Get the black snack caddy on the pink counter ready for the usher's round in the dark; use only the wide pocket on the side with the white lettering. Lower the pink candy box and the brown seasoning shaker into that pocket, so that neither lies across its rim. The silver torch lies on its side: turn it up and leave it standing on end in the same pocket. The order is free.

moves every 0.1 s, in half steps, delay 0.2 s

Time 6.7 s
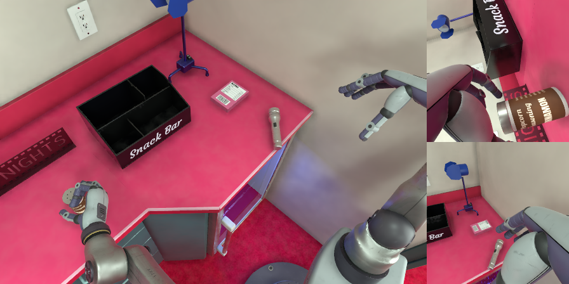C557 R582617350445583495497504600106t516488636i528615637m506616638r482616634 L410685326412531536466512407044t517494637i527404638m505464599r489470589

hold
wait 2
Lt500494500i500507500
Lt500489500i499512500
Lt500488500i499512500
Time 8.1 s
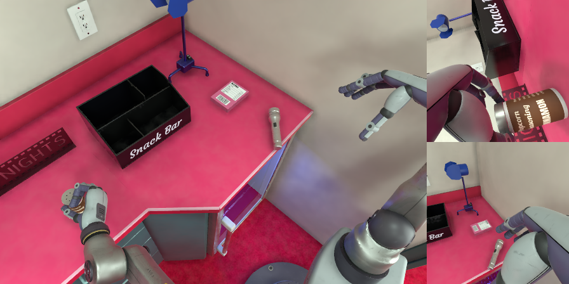C557 R582617350445583495497504600106t516488636i528615637m505616638r482616634 L409686326412531536466512407021t516481637i525420638m506465595r489470585

Lm500502495r500501495
Lm500502495r500501495
Lt502484497m500501495r500501495
Lm500501495r500501495
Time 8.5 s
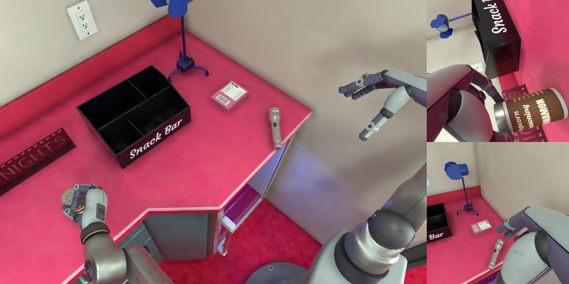C557 R582617350445583495497504600106t516488636i528615637m505616638r482616634 L409686326412531536466512407020t516480637i525421638m505468590r489471579

L500496500m500501495r500500495
L502492499m500501495r500500495
L504480498
L506466500m500499497
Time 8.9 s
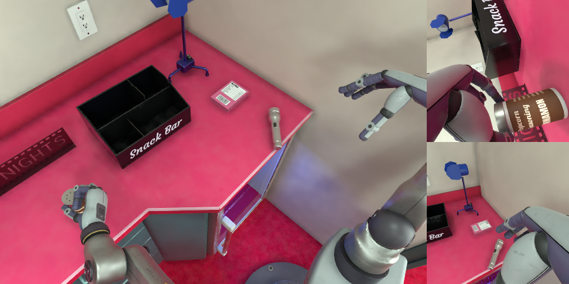C557 R582617350445583495497504600106t516488636i528615637m505616638r482616634 L409685326412531536466512407019t516480637i525421638m506469583r489472573

L513454505
L520446518500504500500
L529442534501506502500
L538444551503508503500
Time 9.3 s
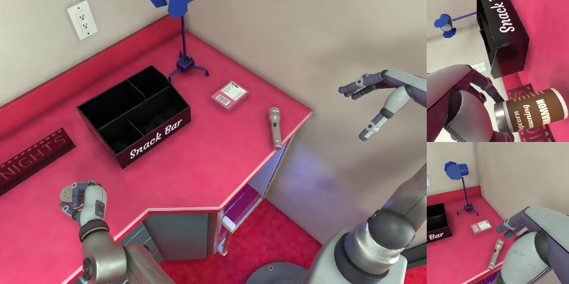C557 R582617350445583495497504600106t516488636i528615637m506616638r482616634 L412676327412531537465512407019t516480637i525421638m505468580r489472571

L545446562503508503500
L544446560502508504500
L545446562502508506500
L546452565504510505500
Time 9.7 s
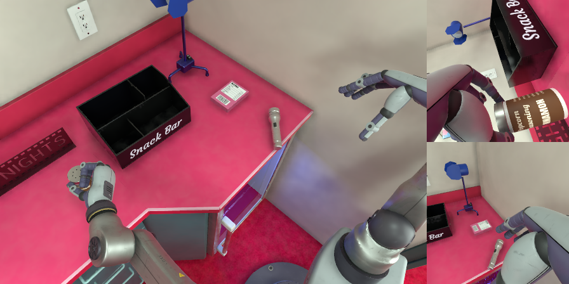C557 R582617350445583495497504600106t516488636i528615637m506616638r482616634 L420665338414528541461513409019t516480637i525421638m506468580r489472571

L549462568503510503500
L551470572503510501500
L552480576503510501500
L552488576501510502500
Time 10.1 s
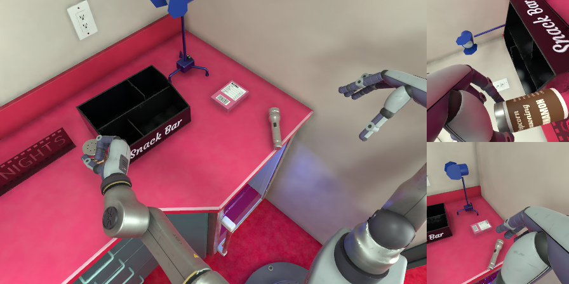C557 R582617350445583495497504600106t516488636i528615637m506616638r482616634 L431655352416525548454513412019t516480637i525421638m506468580r489472571

L555494577501510502500
L551498577503510501500
L552500580503510501500
L551504578503508501500
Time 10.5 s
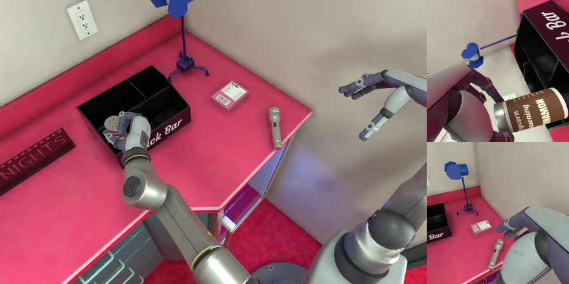C557 R582617350445583496497504600106t516488636i528615637m506616638r482616634 L442653369419524554448514416019t516480637i525421638m505468580r489472571

L549510573503508501500
L546518570503508501500
L537520560501506502500
L530518546501504502500
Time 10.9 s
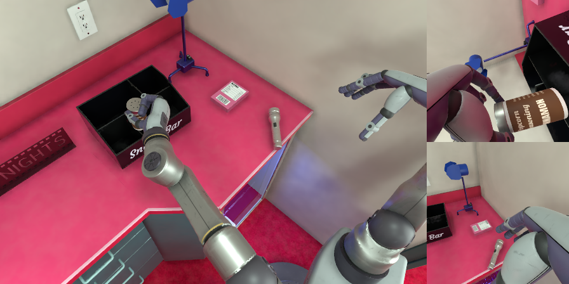C557 R582617350445583496497504600106t516488636i528615637m505616638r482616634 L454655386423523559443515419019t516480637i525421638m506468580r489472571

L522512532
L512508519502502499500
L506506509
L501500502
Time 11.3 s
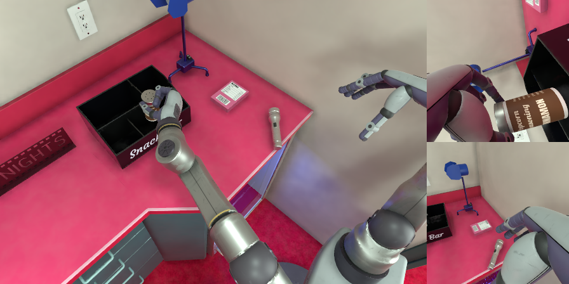C557 R582617350445583496497504600106t516488636i528615637m506616638r482616634 L460659395424522561440515421019t516480637i525421638m505468580r489472571

hold
hold
hold
L501506497501506502500
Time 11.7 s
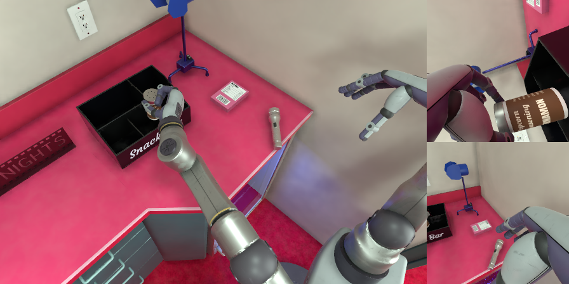C557 R582617350445583495497504600106t516488636i528615637m505616638r482616634 L460659395425522562440515421019t516480637i525421638m505468580r489472571

L501512493503510503500
L497522493504510500500
L498530496504508498500
L496544502498504496500
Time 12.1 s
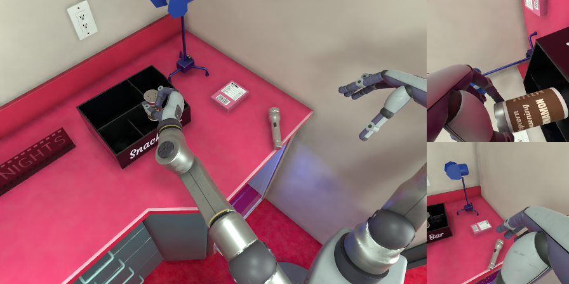C557 R582617350445583495497504600106t516488636i528615637m505616638r482616634 L460660395427520566436516425019t516480637i525421638m506468580r489472570

L497550503494502496500
L495554504491500495500
L496554506491500495500
L496550506493500494500
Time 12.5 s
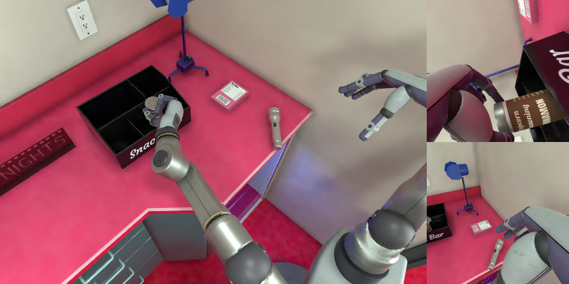C557 R582617350445583495497504600106t516488636i528615637m505616638r482616634 L459670395430524567435516426019t516480637i525421638m505468580r489472570

L498542505494500496500
L500532504495500498500
L499520503
L498508501499500498500
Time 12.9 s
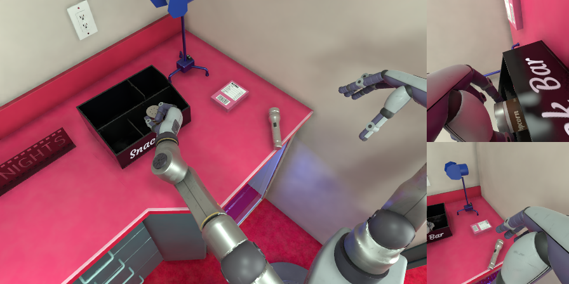C557 R582617350445583495497504600106t516488636i528615637m506616638r482616634 L459681397431529566435514425019t516480637i525421638m505468580r489472570

hold
hold
hold
L500502500
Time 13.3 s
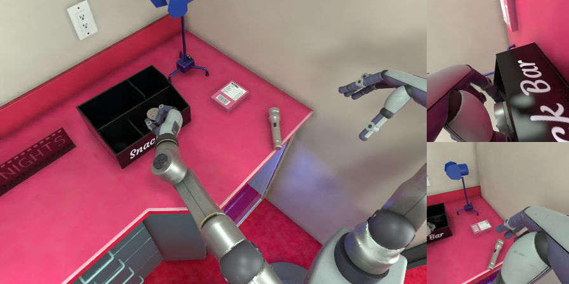C557 R582617350445583495497504600106t516488636i528615637m506616638r482616634 L459683397431531566435514425019t516480637i525421638m506468580r489472570

L500508500
L500512500
L500510500
L500510500t503484498i498517496m500500499
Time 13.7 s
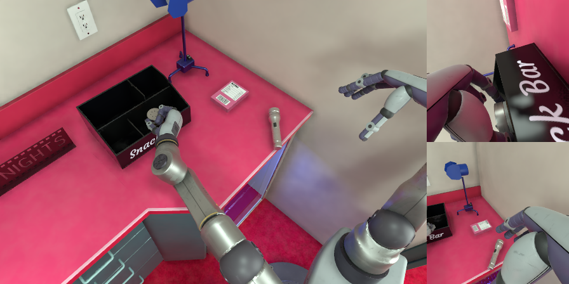C557 R582617350445583495497504600106t516488636i528615637m505616638r482616634 L459684397431531566435514425019t516480637i525421638m506468580r489472570

L500512500
L500500500
L500498500
hold
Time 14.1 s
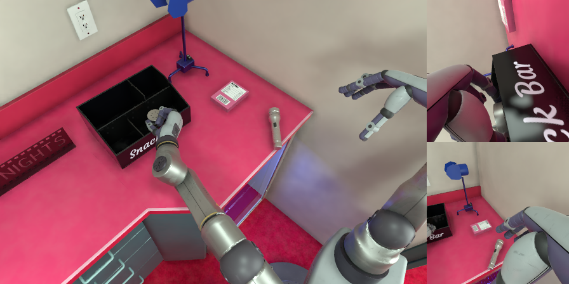C557 R582617350445583495497504600106t516488636i528615637m506616638r482616634 L459685397431530566435515425019t515480637i525421638m506468579r489472570

hold
hold
hold
Lt504488498i499512497
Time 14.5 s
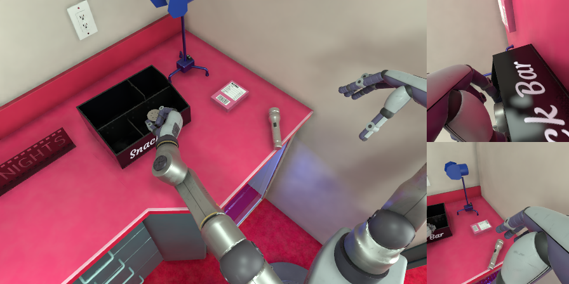C557 R582617350445583495497504600106t516488636i528615637m506616638r482616634 L459684397431531566435514425019t516480637i525421638m506468579r489472570

Lt501496499i499504499
Lt500501500i500499500
Lt500501500i500499500
Lt500502500i500498500
Lt500502500i500498500
Lt500505500i500494500m500500503r500500503
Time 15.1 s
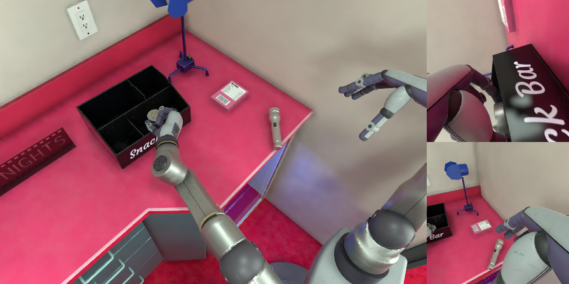C557 R582617350445583495497504600106t516488636i528615637m506616638r482616634 L459684397431531566435514425023t516483637i525418638m506468579r489472570

Li501494500m500498510r500499510
Lt501503500m500498513r500499512
Lt501500500m500497513r500498510
Lm500497509r500498508
Lm500498506
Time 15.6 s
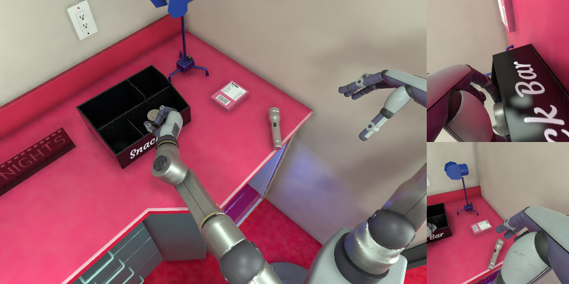C557 R582617350445583495497504600106t516488636i528615637m506616638r482616634 L459685397431531566435514425031t516487637i526412638m505467590r489471581

Lr500499504
Lm500499502
hold
hold
